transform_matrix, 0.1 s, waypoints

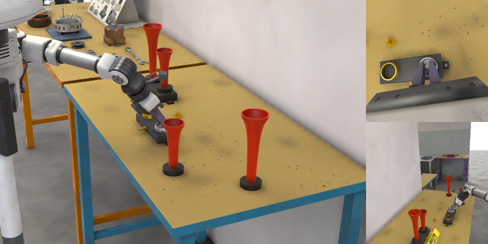R 727 -139 56, 51 -25 -82, -43 -90 0, 12. Base. Camera -636 -1184 826, 74 53 -41, 58 -81 1
matrix: 0.744 -0.431 0.510 0.727 -0.354 -0.902 -0.247 -0.139 0.567 0.003 -0.824 0.056; gripper: 0.012
base: 0.000 0.000 0.000

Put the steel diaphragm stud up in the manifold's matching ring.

matrix: 0.746 -0.430 0.508 0.727 -0.353 -0.903 -0.246 -0.138 0.564 0.005 -0.826 0.051; gripper: 0.009
base: 0.000 0.000 -0.001
